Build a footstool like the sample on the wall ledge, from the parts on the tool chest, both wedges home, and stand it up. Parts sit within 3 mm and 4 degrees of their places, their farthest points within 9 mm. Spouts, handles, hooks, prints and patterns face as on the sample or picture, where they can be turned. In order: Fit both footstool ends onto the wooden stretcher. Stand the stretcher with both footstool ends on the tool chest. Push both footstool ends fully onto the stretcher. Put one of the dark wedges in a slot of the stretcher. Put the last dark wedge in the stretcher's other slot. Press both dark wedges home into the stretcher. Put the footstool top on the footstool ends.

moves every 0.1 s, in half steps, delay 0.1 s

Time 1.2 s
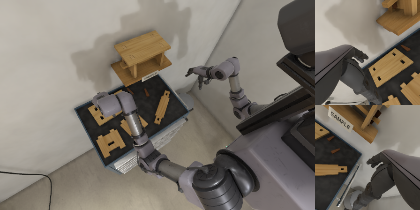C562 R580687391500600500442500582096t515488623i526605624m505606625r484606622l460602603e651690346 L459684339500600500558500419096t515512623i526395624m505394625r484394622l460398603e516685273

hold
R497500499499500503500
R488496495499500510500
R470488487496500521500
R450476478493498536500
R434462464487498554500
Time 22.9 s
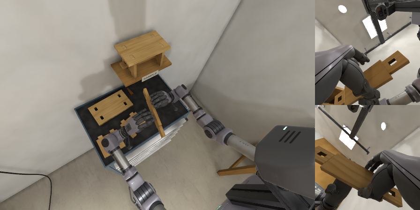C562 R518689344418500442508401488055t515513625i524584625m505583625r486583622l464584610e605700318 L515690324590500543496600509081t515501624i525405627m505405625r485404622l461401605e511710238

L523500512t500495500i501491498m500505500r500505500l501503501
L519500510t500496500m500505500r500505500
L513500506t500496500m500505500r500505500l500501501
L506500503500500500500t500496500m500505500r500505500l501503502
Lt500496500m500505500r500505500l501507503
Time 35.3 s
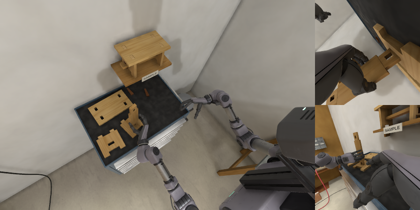C562 R577720352454560435411474538096t515491624i526602625m505602625r484602622l461600604e668723312 L491728338426498568433497426055t514484624i524413628m505414625r486414622l464416609e564731226

L502500499i501517500r499508499
L502488499i501517500r499508499
L499470498501500497500i501518499r499508500
L493450499504498495500i501518499r499508500
L485450497507494484500i501518499r499508500
L477454492510492473500i501518499r499508499
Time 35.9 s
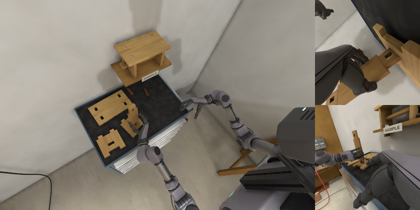C562 R578720352454560435411474538096t515491624i526602625m505602625r484602622l461600604e668723312 L491724337426499567433499426055t516484624i524413628m505414625r486414622l464416609e564731227

L474462487512490468500i501518500r499508499
L471464485514490467500i501518500r499508499
L472468484515490466500i501518500r499508499
L474466483517490465500t503452481i501518499r499508500
L478466485517490465500i501518499r499508500
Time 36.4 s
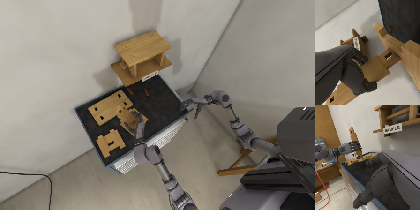C562 R578720352454560435411474538096t515491624i526602625m505602625r484602622l461600604e668723312 L484714334422513562442525422055t516484624i524413628m505414625r486414622l464416609e561730228

L480468489518490467500i501518499r499508500
L481468488518490467500i501518499r499508499
L482470485518492467500i501517499r499508499
L483470487518492467500i501517500r499508499
L483470487521492468500i501517500r499508499
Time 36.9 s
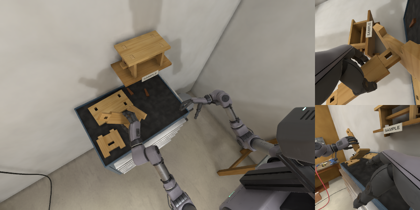C562 R578720352454560435411474538096t515491624i526602625m505602625r484602622l461600604e668723312 L479706330424528559461552424055t516484624i524413627m505414625r486414622l464416609e558730228

L486472487521490468500i501518500r499508499
L488474486520490466500i501518499r499508500
L489476488521492468500i501518499r499508500
L489476488522492469500i501517499r499508500
L489480488522492469500i501517499r499508499
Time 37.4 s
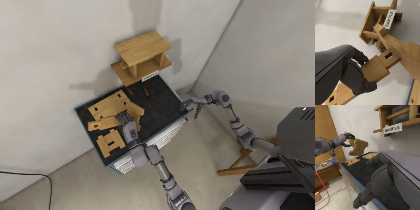C562 R578720352454560435411474538096t515491624i526602625m505602625r484602622l461600604e668723312 L475700326430539559486573434055t516484624i524413628m505414625r486414622l464416609e557730230

L489480488521494468500i501517500r499508499
L489482488522494467500i501517500r499508499
L488482486522494467500i501517500r499508500
L490484487522494469500i501517499r499508500
L490484487522494469500i501517499r499508500
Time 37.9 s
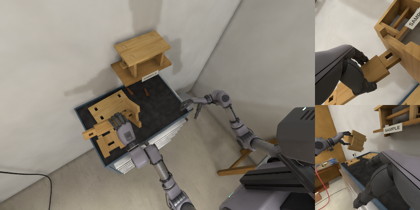C562 R578720352454560435411474538096t515491624i526602625m505602625r484602622l461600604e668723312 L473695323439547564513585449055t515484624i524413628m505414625r486414621l464416609e556729230

L490486487523492471500i502517499r499508499
L488486486523492468500t504452481i502517500r499508499
L488486486525494467500i502517500r499508499
L488486486526494469500i502517500r499508500
L488488486526492469500i502517499r499508500
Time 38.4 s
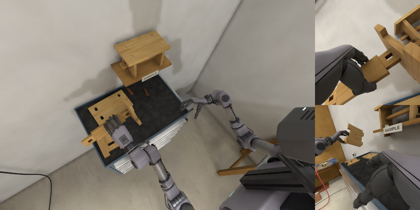C562 R578720352454560435411474538096t515491624i526602625m505602625r484602622l461600604e668723312 L470692319448549570539586469055t515484624i524413628m505414625r486414621l464416609e554729229

L488490486526492469500i502517499r499508500
L488490486525492472500i502517499r499508500
L488492486525492475500i502517500r499508500
L490496487525492472500i502517500r499508499
L490498487525492472500i502517499r499508499
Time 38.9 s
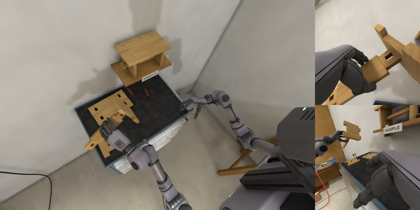C562 R578720352454560435411474538096t515491624i526602625m505602625r484602622l461600604e668723312 L467689316455545577561579490055t514484624i524413628m505414625r486414622l464416609e552729227

L489500488528490473500i502517499r499508499
L489502488528488473500i502517499r499508500
L489504488528488473500t506452481i502517500r499508500
L489506488529488474500i502517500r499508500
L489508488529490474500i502517500r499508500
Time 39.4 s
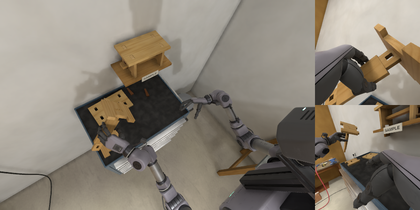C562 R578720352454560435411474538096t515491624i526602625m505602625r484602622l461600604e668723312 L464689313458535583579559515055t514484624i524413628m505414625r486413622l464416609e552729226

L491510489528490477500i502517499r499508500
L491512489528488477500i502517499r498508499
L490514490528488477500i502517499r498508499
L490516490531488478500i502517500r498508499
L489518488531486478500i502517500r498508500
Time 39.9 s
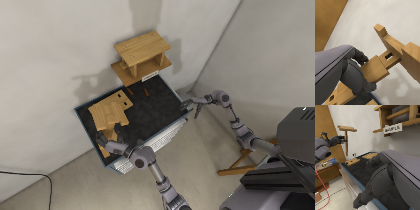C562 R578720352454560435411474538096t515491624i526602625m505602625r484602622l461600604e668723312 L462692310455522586587534536055t515484624i524413627m505414625r486414621l464416609e552730225

L490520487532486480500i502517500r498508500
L492520486532486480500i502517499r498508500
L493522488526488485500i502517499r498508500
L495526491519492489500i502517499r498508500
L495528496510496494500i502517500r498508499
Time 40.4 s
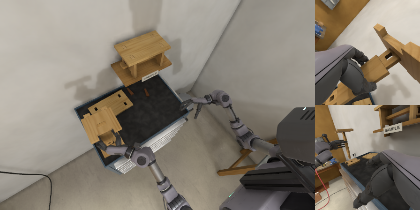C562 R578720352454560435411474538096t515491624i526602625m505602625r484602622l461600604e668723312 L459696306447507585585507553055t515484624i524413627m505414625r486414622l464416609e554730225

L498526497t506452481i502517500r498508499
L500516500i502517500r498508499
Li502518499m500526493r498508500
Li502518499r498508500
Li502518499r498508500
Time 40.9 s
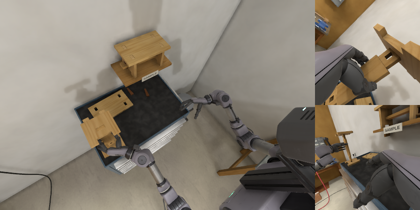C562 R578720352454560435411474538096t515491624i526602625m505602625r484602622l461600604e668723312 L459702306446504584584502554055t516484624i524413628m505414625r486414621l464416609e554731223

Li502517500r498508500
Li502517500r498508500
L497502499i502517500r498508499
L496506500i502518499r498508499
L496508500i502518499r498508499
L496510500i502518499r498508500
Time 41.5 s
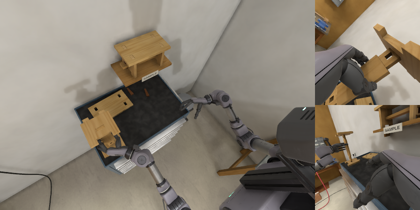C562 R578720352454560435411474538096t515491624i526602625m505602625r484602622l461600604e668723312 L458703306446505584584502554055t516484624i524413628m505414625r486414621l464416609e554731222

L496510500i502517500r498508500
L497510499t504452481i502517500r498508500
L500510500i502517500r498508499
L500512500i502518499r498508499
L500512500i502518499r498508499
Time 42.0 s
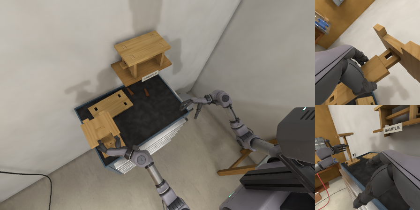C562 R578720352454560435411474538096t515491624i526602625m505602625r484602622l461600604e668723312 L458705306446504584584502554055t516484624i524413628m505414625r486414622l464416609e553731221

L500512500i502517499r498508500
L502514499i502517500r498508500
L504516500501502502500i502517500r498508500
L504516500i502517500r498508500
L502516499i502518499r498508499
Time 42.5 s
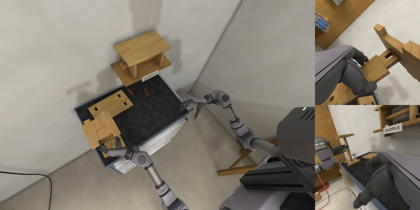C562 R577720352454560435411474538096t515491624i526602625m505602625r484602622l461600604e668723312 L458708306446503584584503554055t516484624i524413628m505414625r486414622l464416609e553731220

L502514499500500500500i502518499r498508499
L503512501i502518499r498508499
Li502517500r498508500
Li502517500r498508500
Li502517500r498508500
Li502518499r498508500
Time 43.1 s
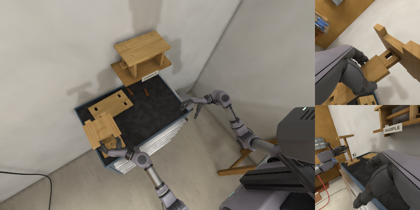C562 R577720352454560435411474538096t515491624i526602625m505602625r484602622l461600604e668723312 L458709306446503584584504554055t516484624i524413628m505414625r486414622l464416609e553731219

L502508499i502518499r498508500
L502500499i502518499r498508499
L502490499t503452481i502517500r498508499
R500498500 L504470502502504499500i502517500r498508499
R498496501501502502500 L507446508502508499500i502517500r498508500
R495492503502504503500 L518440515502516499500i503517499r498508500
R492488507502506503500 L532448521503524498500i503517499r498508500
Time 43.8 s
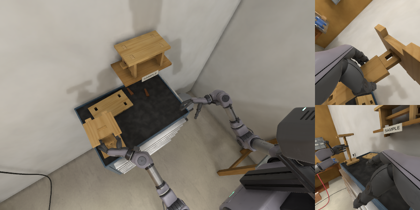C562 R577720352453560435412473539096t515491624i526602625m505602625r484602622l461600604e668723312 L459704306449503586586503551055t514484624i524413628m505414625r486414621l464416609e554731220

R492482509503508505500 L544458525504532500500i503517499r498508500
R490480510504510507500 L550460527505536502500i503517500r498508500
R489480509506512506500 L551464529507538505500i503517500r498508500
R491480508506510506500 L551472529508536507500i503517500r498508499
R491480508504510507500 L549480530509536508500i503517499r498508499
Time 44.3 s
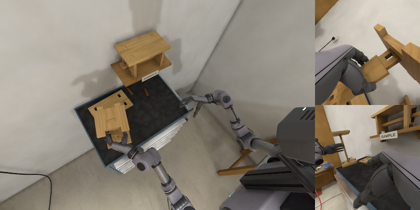C562 R575715354446560441416468544096t515491624i526602625m505602625r484602622l461600604e668723312 L471693314475499597597502525055t514484624i524413628m505414625r486413622l464416609e560731224

R492478509504510507500 L552482535511536507500t506452481i503517499r498508500
R491478508504510507500 L553486537512536509500i503517499r498508500
R491478508504510507500 L553488537515534510500i503517500r498508500
R489478509505510509500 L553490537515532510500i503517500r498508500
R490478510505512509500 L556490542517534509500i503517500r498508500
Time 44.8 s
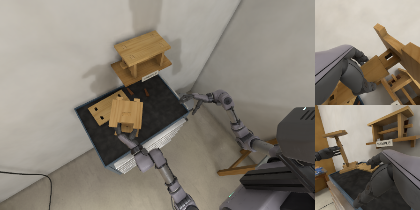C562 R572710356437558448423461550096t515491624i526602625m505602625r484602622l461600604e667724311 L486688323507488599599509494055t514484624i524413627m505414625r486413622l464416609e564731226

R490476510505512509500 L557490544517534509500i503517499r498508500
R492476509505510509500 L556490542515534510500i503517499r498508500
R492478509505510509500 L560492542515534510500t507452481i503517500r498508500
R492478509504512507500 L564492544518536511500i503517500r498508500
R492476509504512507500 L565492541517536509500i503517500r498508500
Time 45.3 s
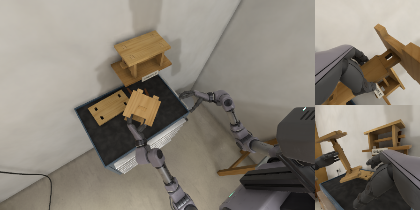C562 R570704359428555457431453555096t515491624i526602625m505602625r484602622l461600604e666725309 L503685333537476590592520468055t514484624i524413627m505414625r486413622l464416609e561731227

R492478509505510509500 L560494537514534508500i503518499r498508499
R493478508505510509500 L562496536517534509500i503518499r498508499
R493478508504510507500 L562498536518534508500i503518499r498508500
R493478508504510507500 L558498534519534510500t504452481i503517500r498508500
R493480508504510507500 L553500529521532509500i503517500r498508500
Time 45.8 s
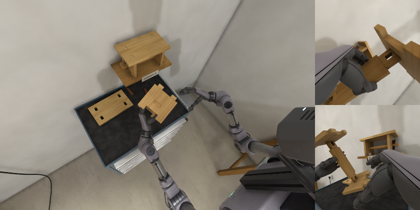C562 R567697362421552467440447560096t515491624i526602625m505602625r484602622l461600604e663726307 L521683343564467570577534446055t516484624i524413627m505414625r486415621l464416609e554729231

R495482507505510509500 L552502526523530508500i503517500r498507500
R495482507505510509500 L553504525523530508500i503517500r498507500
R494480510504510507500 L555504524524530510500i503517499r498507500
R494480510504508507500 L551506521526528509500i503517499r498507499
R495480507502508508500 L549506518526526509500i503517499r498507499
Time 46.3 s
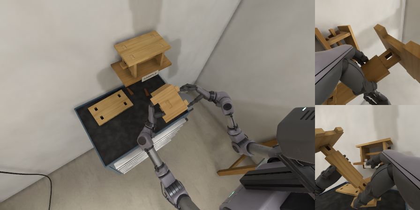C562 R566692364415547476449441563096t515491624i526602625m505602625r484602622l461600604e659727304 L536683349582461543558552437055t516484624i524413628m505414625r486414622l464416609e549723243

R497482506502508508500 L552508514526526509500i503517500r498507500
R496486505503508505500 L542506509522522506500i503517500r498508500
R496490505502506503500 L528502505514514504500i503517500r498508500
R497494502 L513500502505506502500t503452481i503517500r498507500
R500498500501500502500 Li503517500r498507500
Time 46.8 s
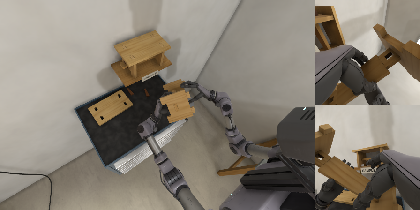C562 R564688366411543483457436564096t515491624i526602625m505602625r484602622l461600604e656728302 L547684351590460518542567439055t516484624i524413628m505414625r486415622l464416609e547716256

Li503517500r498507500
L500500500i503517499r498507500
Li503517499r498507500
Li503517500r498507500
Li503517500r498507499
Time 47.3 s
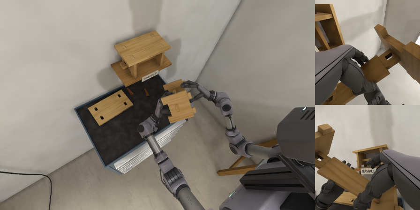C562 R564688366411542483458436564096t515491624i526602625m505602625r484602622l461600604e656728302 L548684351590460517542567439055t516484624i524413628m505414625r486414622l464416609e547716256

L500500500i503517500r498507499
Li503517500r498508500
Li503517500r498508500
Li503517499r498508500
Li503517499r498508500
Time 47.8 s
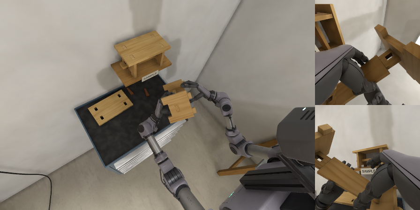C562 R564688366411542483458436564096t515491624i526602625m505602625r484602622l461600604e656728302 L548684351590460517542567439055t516484624i524413628m505414625r486414621l464416609e547716256

R496502500t500503500i500499500m500497500r500499500l500501500 Li503517499r498508500
R486506499t500506500i500497500m500495500r500496500l500499501 Li503517500r498508500
R473514497499500503500i500497500m500495500l501497501 Li503517500r497507500
R460520495498498504500t500505500i500496500m500495500r500496500l501496502 Li503517500r497507500
R455524493t500505500i500496500m500495500r500496500l500499500 Li503517500r497507500
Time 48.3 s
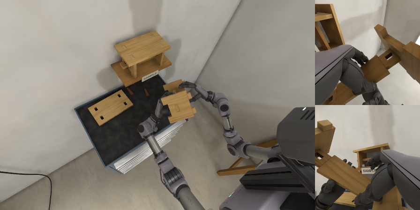C562 R561690366410541483458436564086t515497624i525599626m505597625r485599622l461597605e652728300 L548684351590460517542567439055t516484624i524413628m505414625r486414622l464416609e547716256

R462518494t500506500i500496500m500495500r500496500l500501500 Li503517500r497507500
R472512495t500506500i500496500m500495500r500496500l500500501 Li503517500r497507500
R485506497t500506500i500496500m500495500r500496500l500501500 Li503517499r497507500
R492502498t500506500i500496500m500495500r500496500l501498501 Li503517499r497507500
R496502500t499505500i500496500m500495500r500496500l501496502 Li503517499r497507500
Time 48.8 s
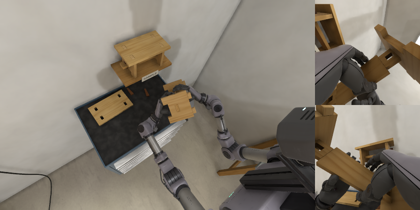C562 R553693364410540482458436564069t516506624i525592626m505589625r485592622l461597606e642728296 L548684351590460517542567439055t515484624i524413628m505414625r486414622l464416609e547716256

Rt499505500i500496500m500495500r500496500l501496502 Li503517500r497507499
Rt500504500i500496500m500495500r500496500l501496502 Li503517500r497507499
Rt500499500i500496500m500495500r500496500l501496502 Li503517500r497508500
Rt500499500i500496500m500501500r500495500 Li503517500r497508500
Ri500496500m500501500r500495500l501496501 Li503517500r497508500
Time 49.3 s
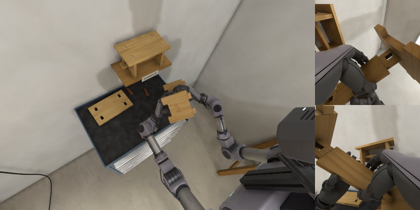C562 R552693364410540482458436564061t515509624i524585626m505584625r486586622l463590609e642728295 L548684351590460517542567439055t515484624i524413628m505414625r486414621l464416609e547716256

Ri500496500r500495500l501496500 Li503517500r497507500
Rt500503500i500499500m500499500r500499500l501495500 Li503517499r497507500
Rt502525497i499489499m500493499r500497499l501495499 Li503517499r497507500
Rt503544489i498479497m500488498r500495499 Li503517499r497507500
Rt505552482i498472494m500485497r501492499 L500498500503500501500i503517500r497507500
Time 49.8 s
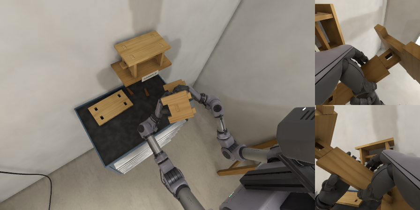C562 R552693364410541482458436564057t515511624i524583626m505583625r486583622l465579611e642728295 L548684351590460517542567439055t515484624i524413628m505414625r486414622l464416609e547716256

Li503517500r497508500
Rt506552480i498469493m500482496l501497500 Li503517500r497508500
L500500500t502467491i501511500m499517497r499505500
Lt500492499i501503500m500504500r500501500
R501498502 Lt500501500i500499500m500499500r500499500
Ll500499500
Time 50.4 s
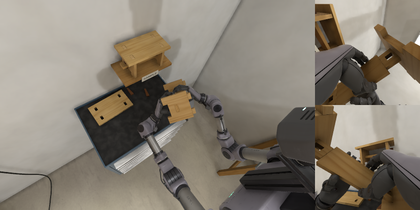C562 R553694364410541482458436564055t514513624i524583626m505583625r486584622l466576610e642728295 L548684351590460517541568439057t515485624i524413628m505414625r486414622l464416609e547715256

R501498502 L500500500t500499500i500499500m500499500r500499500l500498500
Lt500499500i500499501m500499500r500498500
L496502500t501502499i500496500m500497500r500496500l499497500
L487504498t501507500i501491499m500493500r499493500l499496499
L479510496t501513499i501490497m500491500r499491500l499494498
